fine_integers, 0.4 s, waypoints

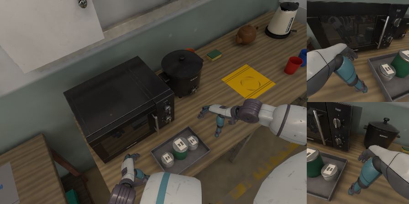R 564 71 86, -22 27 -94, 75 66 1, 112, tips 22 -8 153, 30 124 155, 6 124 154. L 288 368 67, 37 -37 -85, -71 -70 -1, 112, tips 22 8 153, 30 -124 155, 6 -124 154. Camera 1 173 1021, 57 19 -80, 20 -98 -9
56420,7086,8557,-11572,-25711,-2247,11183,2162,-820,15297,2984,12397,15474,582,12409,15447,28809,36849,6722,26248,-10968,7372,11172,2164,784,15313,2990,-12408,15473,584,-12447,15445

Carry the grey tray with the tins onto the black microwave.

53892,8343,4135,-11611,-25688,-2106,11190,2155,-841,15291,2994,12456,15461,580,12392,15447,29455,33150,3300,27506,-10717,5638,11163,2165,799,15309,2989,-12418,15471,583,-12380,15444
